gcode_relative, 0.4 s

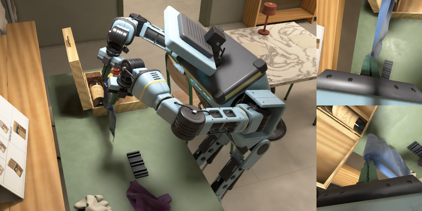R 513 -279 294, 37 -3 -93, -57 78 -25, 3. L 542 -84 297, 32 -31 -89, -92 13 -38, 2. Base. Camera 888 1020 1192, -35 -70 -62, -90 43 3

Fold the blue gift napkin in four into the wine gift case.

T1 G91 G1 X0.0 Y0.0 Z0.0 A0.0 B0.0 C0.0 S4.8
T2 G91 G1 X0.0 Y0.0 Z0.0 A0.0 B0.0 C0.0 S0.3
